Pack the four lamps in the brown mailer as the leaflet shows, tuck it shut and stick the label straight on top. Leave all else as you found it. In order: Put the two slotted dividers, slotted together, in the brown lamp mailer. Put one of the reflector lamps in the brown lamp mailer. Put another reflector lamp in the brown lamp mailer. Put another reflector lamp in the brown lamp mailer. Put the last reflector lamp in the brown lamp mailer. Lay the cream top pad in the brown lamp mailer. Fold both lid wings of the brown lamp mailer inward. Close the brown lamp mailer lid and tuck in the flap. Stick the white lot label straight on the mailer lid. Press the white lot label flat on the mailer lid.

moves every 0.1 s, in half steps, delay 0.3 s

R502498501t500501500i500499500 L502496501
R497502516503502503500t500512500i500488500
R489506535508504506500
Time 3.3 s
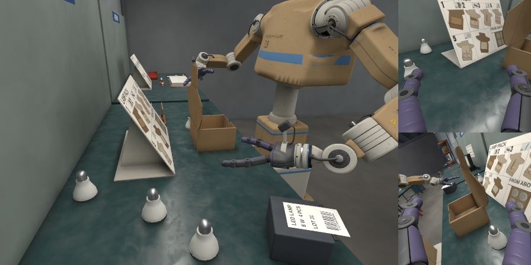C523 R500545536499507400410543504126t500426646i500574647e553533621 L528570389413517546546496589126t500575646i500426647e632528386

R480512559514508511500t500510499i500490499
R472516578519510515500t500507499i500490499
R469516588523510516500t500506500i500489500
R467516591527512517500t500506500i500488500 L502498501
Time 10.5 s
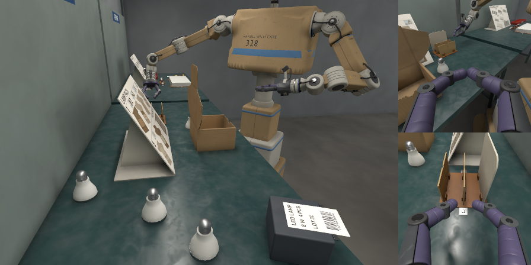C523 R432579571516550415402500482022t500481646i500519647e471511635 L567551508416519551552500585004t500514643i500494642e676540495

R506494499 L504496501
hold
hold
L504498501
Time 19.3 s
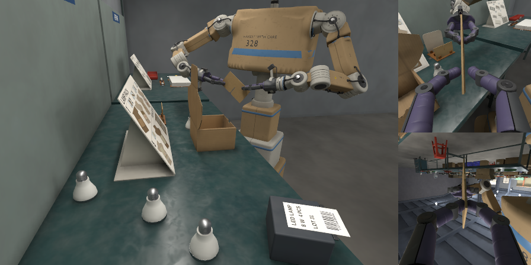C523 R530550530584519449552500585000t500495645i500507646e471519621 L555552514419522554556501583008t500512646i500488647e663543494

Lt500495497i500509496
Lt500483490i500526484
Lt500473482i500539471
Lt500471480i500541467
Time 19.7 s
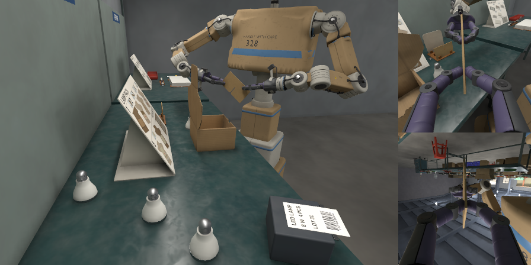C523 R530550530584519449552500586000t500495645i500507646e471519621 L555552514419522554556501583000t500508647i500491648e663543494

Lt500471480i500541468
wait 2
Rt500514492i500476486
Rt500499500i500499500
Rt500498500i500502500
Rt500497500i500504500
Rt500490500i500510500
Rt500489501i500511500
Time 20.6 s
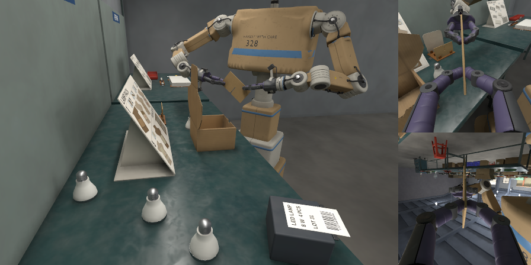C523 R530550530584519449552500586000t500492645i500508646e471519621 L555552514419522554556501583000t500506645i500493646e663543494

Ri500507500
hold
hold
hold
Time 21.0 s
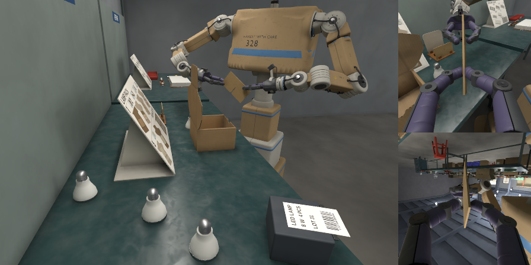C523 R530550530584519449552500585019t500482646i500518646e471519621 L555552514419522554556501583000t500506645i500493646e663543494

R492494509
R474490520
R456488529
R448488532504502498500
R442492533517510488500
R439500530537520474500
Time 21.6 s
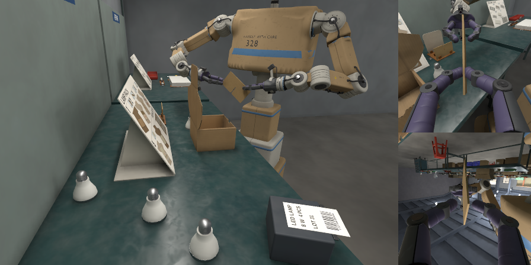C523 R528549532584519449552500585022t500481646i500519646e470517623 L555552514419522554556501583000t500506645i500493646e663543494

R436508528550528464500
R440512526556530463500
R443512523557530462500
R447512521556532460500
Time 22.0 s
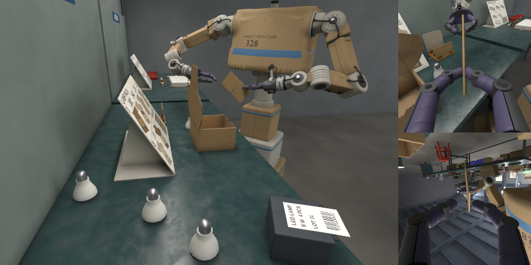C523 R515548538581518445558483580022t500481646i500519646e469511631 L555552514419522554556501583000t500506645i500493646e663543494

R448514519556534460500
R451514519556534460500
R452514518554534459500
R452514518553536458500
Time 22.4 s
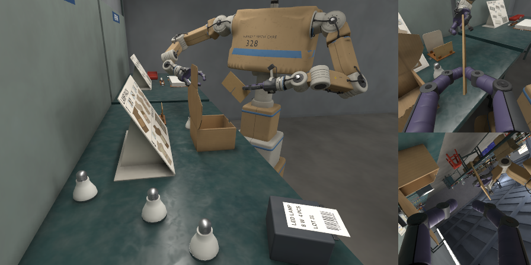C523 R502551543573521435561438549022t500481646i500519646e470507638 L555552514419522554556501583000t500506645i500493646e663543494

R454516519551538457500
R455514517548538457500
R455516517548540454500
R456516516547540456500
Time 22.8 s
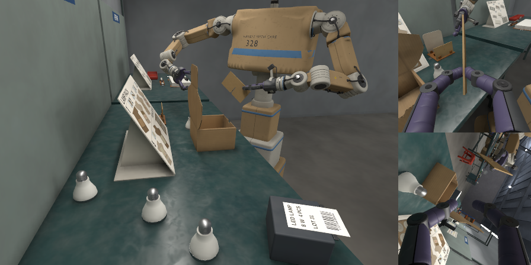C523 R490555547563527427543410504022t500481646i500519646e471503643 L555552514419522554556501583000t500506645i500493646e663543494

R456516516545542454500
R456516516545544454500
R459516515542544455500
R457516514540546455500
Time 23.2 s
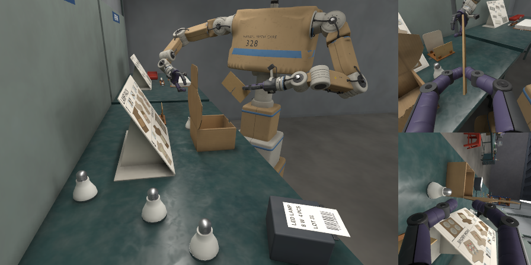C523 R480559551551535422507407464022t500481646i500519646e472499646 L555552514419522554556501583000t500506645i500493646e663543494

R456516516538548454500
R456516516537548455500
R458518517537550455500
R458518517535550457500e497490497
